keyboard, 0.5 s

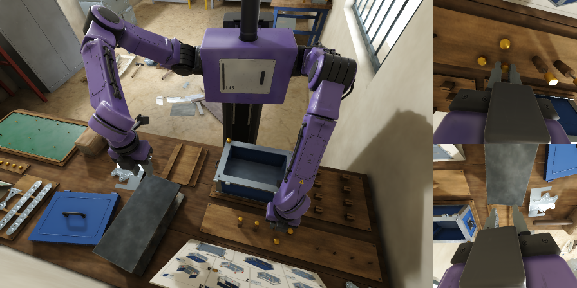R -245 522 320, 0 100 0, -99 0 10, 33. L 175 733 218, 0 100 0, -97 0 26, 18. Base. Camera 765, -3 78 62, 100 4 0

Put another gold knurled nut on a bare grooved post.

L> d9 r111 w23 q13 x18
